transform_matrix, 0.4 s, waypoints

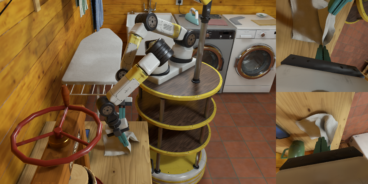R -42 559 114, -40 40 -82, -71 -71 0, 1. L -143 629 83, -19 -29 -94, -60 -73 34, 2. Camera -846 1279 986, 59 -61 -53, -72 -70 1
right matrix: 0.582 -0.705 -0.405 -0.042 -0.577 -0.709 0.405 0.559 -0.573 -0.002 -0.820 0.114; gripper: 0.001
left matrix: 0.782 -0.595 -0.187 -0.143 -0.623 -0.726 -0.291 0.629 0.037 0.344 -0.938 0.083; gripper: 0.002

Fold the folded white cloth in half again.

right matrix: 0.521 -0.702 -0.485 -0.036 -0.568 -0.710 0.416 0.565 -0.637 0.059 -0.769 0.114; gripper: 0.000
left matrix: 0.786 -0.597 -0.161 -0.139 -0.617 -0.740 -0.268 0.633 0.041 0.310 -0.950 0.083; gripper: 0.003
